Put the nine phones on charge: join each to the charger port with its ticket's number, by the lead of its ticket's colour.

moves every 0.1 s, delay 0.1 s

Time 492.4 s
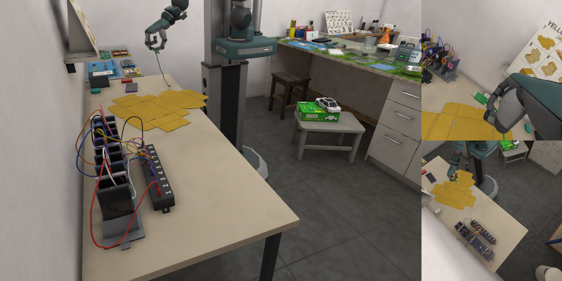C531 R440565538494598482410487459000t517538608i519551609m507546561e520457598

R511501477503489506500
R510502480502490505500
R506501487
R503500494500498501500
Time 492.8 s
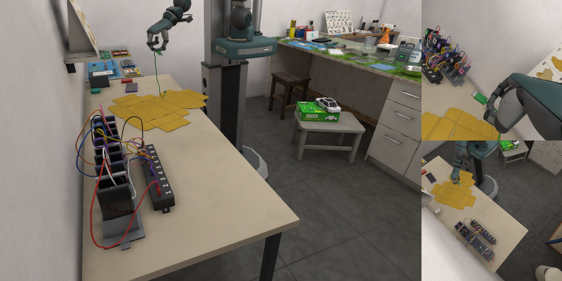C531 R444565528487598485421481442000t517538608i519551609m507546561e520457595

hold
hold
hold
R500500500
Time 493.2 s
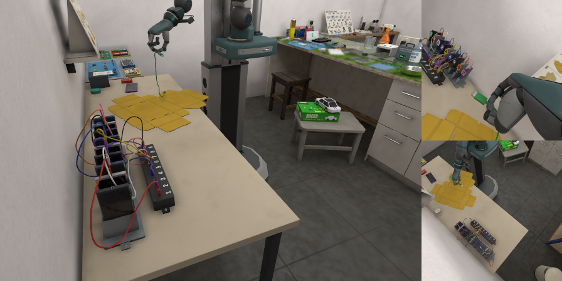C531 R444565527487598484421480442000t517538608i519551609m507546561e520457595

hold
R502500496501497502500
R507501488503491505500
R512502481504487509500
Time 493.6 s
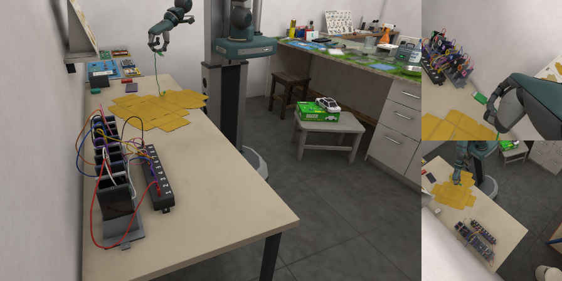C531 R445565526485598485424479439000t517538608i519551609m507546561e520457595

R514502477505484512500
R516502475505483513500
R517501474505483513500
R517501474505483513500
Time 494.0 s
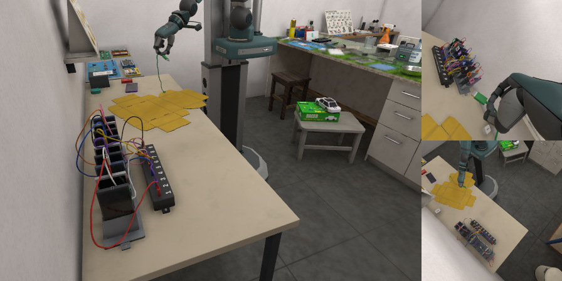C531 R450566516472595487445473421000t517538608i519551609m507546561e520458591

R517502474505483514500
R517503474505483514500
R517503473504484515500
R518503473503484515500
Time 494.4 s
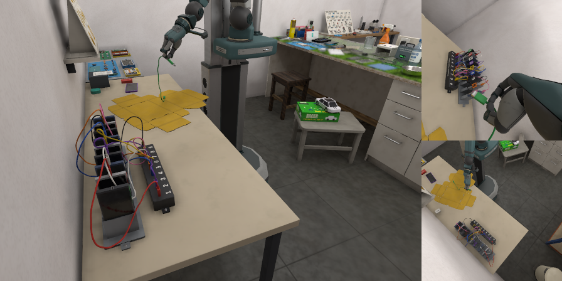C531 R457566504453587484476470408000t517538608i519551609m507546561e519460585

R519503474503484515500
R519503474504485516500
R519504474503485516500
R519505473503486516500
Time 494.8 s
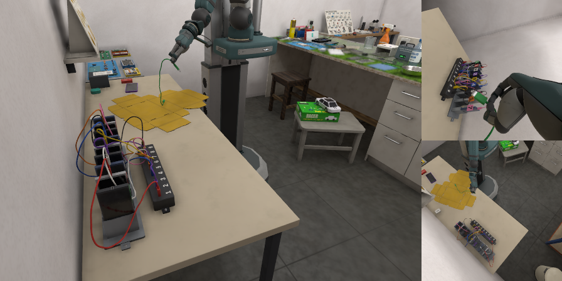C531 R463567494440577477502472404000t517538608i519551609m507546561e519461580

R519505472502486517500
R520505472502486517500
R520506473502487517500
R520506473501487518500i503485489m500500501
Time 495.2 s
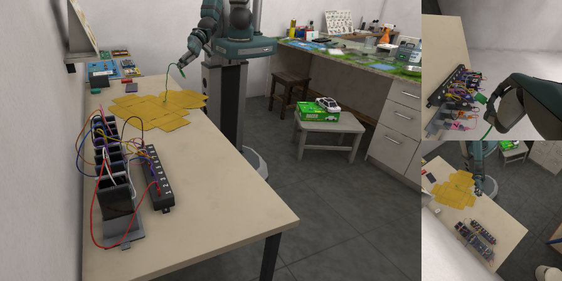C531 R471569482428561466528480406000t517538608i519551609m507546561e519465572

R520506472501487519500
R520506472501488519500t503519487i504483486
R520506472500489518500
R518505475500490517500t502516490i503485489
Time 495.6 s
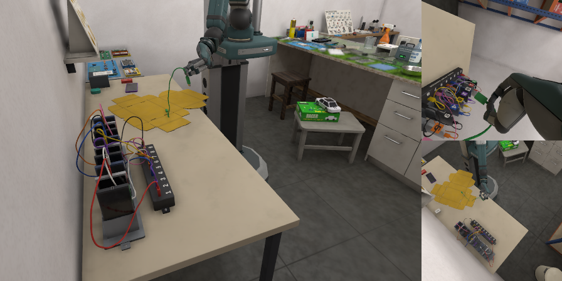C531 R480571469421537451551493414000t517538607i519551609m507546562e519473559

R515504479500492514500
R510503486500495509500
R505501494
R502500499i503485489
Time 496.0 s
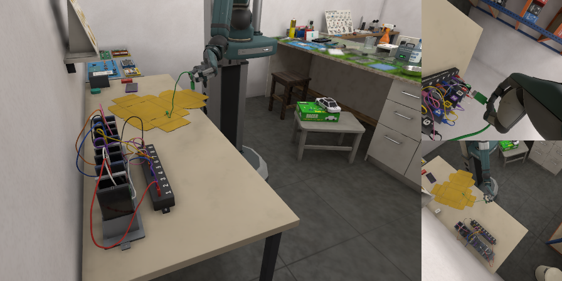C531 R484572462421526445557501418000t518538608i519551609m507546562e520476555

hold
hold
hold
hold
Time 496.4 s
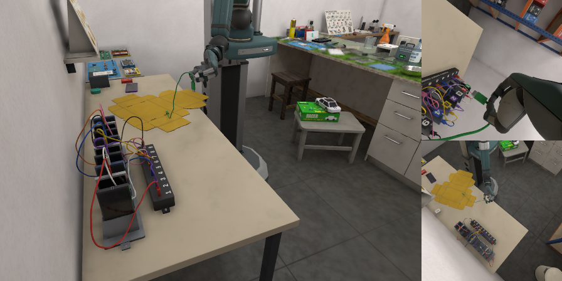C531 R484572462421526445557501418000t517538608i519551609m507546562e520476554

hold
B502500500
B509500500
B520500498
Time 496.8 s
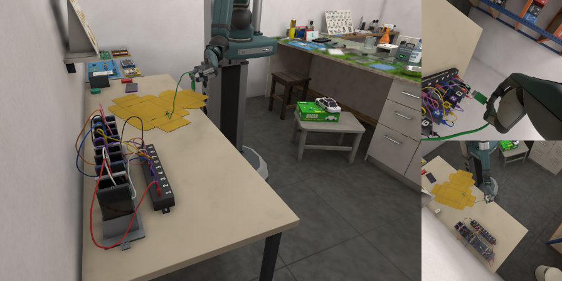C531 R484572462421526445558501418000t517538608i519551609m507546562e520476554

B533500497
B544500495
B553500494
B559499493
